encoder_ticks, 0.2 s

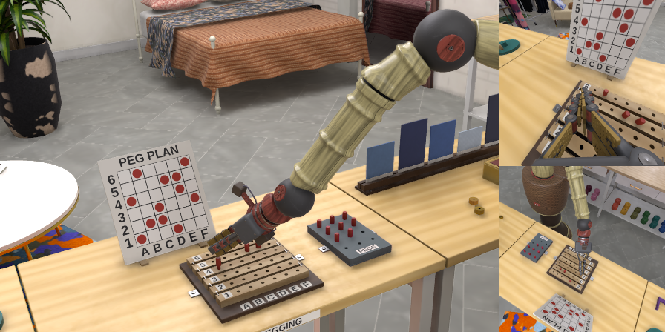R joints -49 38 34 72 -117 23 -43, 654 563 91, 71 28 -65, 37 -93 0, 0. Torso joints 289. Camera -404 1189 851, 75 -52 -41, -59 -81 -5
1495,2479,2438,2865,722,2307,1559,0,289

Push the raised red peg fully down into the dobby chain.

1494,2483,2443,2859,715,2309,1566,0,289
